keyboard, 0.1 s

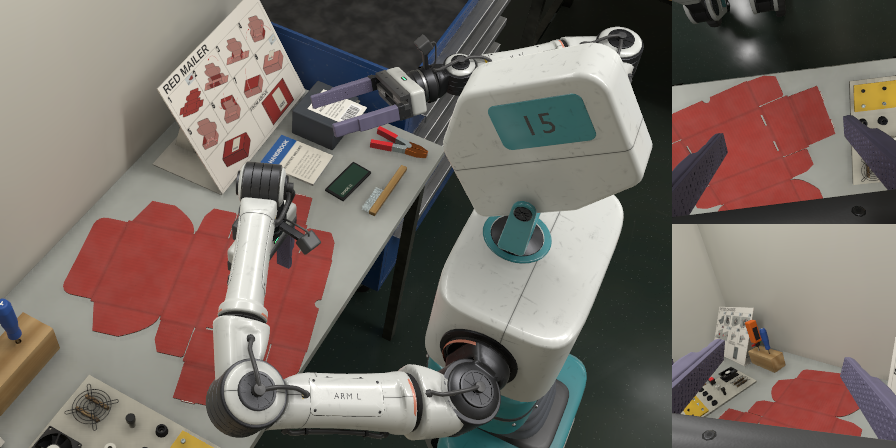R 51 1126 1164, -93 12 -34, -28 37 89, 128. L -50 1190 817, 0 100 0, -46 0 -89, 128. Base. Camera 1477, 4 78 63, 100 -6 0

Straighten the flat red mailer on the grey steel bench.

R> a8 f13 w8 k10 e4 l2
